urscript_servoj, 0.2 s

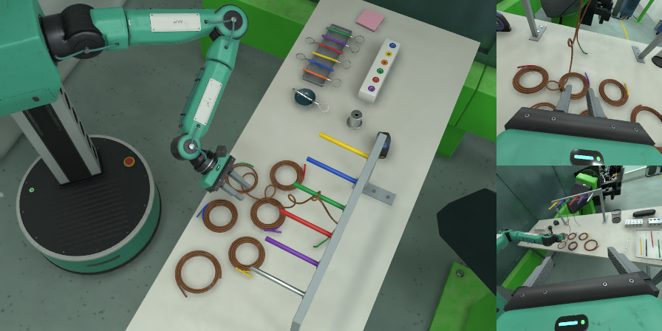R joints 57 24 -26 115 -96 80 4, 550 -28 1291, 20 88 -44, 93 -31 -20, 110. L joints 2 77 -29 123 7 -77 -81, 503 546 959, 58 58 -57, 71 -71 1, 30. Torso joints 717. Camera 1164 370 2454, -44 13 -89, 31 95 -1
servoj([0.9868, 0.4174, -0.4479, 2.0066, -1.6678, 1.4029, 0.0779]) # right
rq_move(0) # right
servoj([0.0414, 1.3420, -0.5049, 2.1402, 0.1175, -1.3518, -1.4074]) # left
rq_move(186) # left
set_torso([0.717])

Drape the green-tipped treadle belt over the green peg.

servoj([0.9867, 0.4179, -0.4478, 2.0058, -1.6679, 1.4030, 0.0772]) # right
servoj([-0.0959, 1.4654, -0.5196, 2.2103, 0.1054, -1.3372, -1.2223]) # left
